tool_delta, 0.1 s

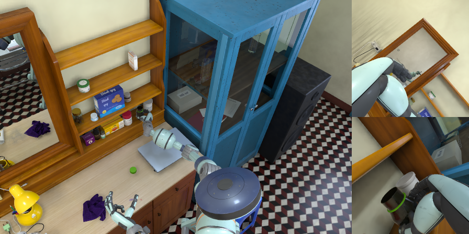R -174 1559 1510, -69 35 63, 68 0 74, 50, tips 15 15 125, 24 79 125, 6 80 125, -10 42 56. L -159 1127 613, 1 -3 100, 99 12 0, 90, tips 15 7 124, 24 -96 126, 6 -100 125, -10 -41 66. Camera 1744, 4 72 69, 100 -5 0

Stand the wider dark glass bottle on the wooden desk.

R484492457501500500485t503539489i498479496m500479495r500501499 L462499513495496500488t500494501i500502500m500504501r500500501
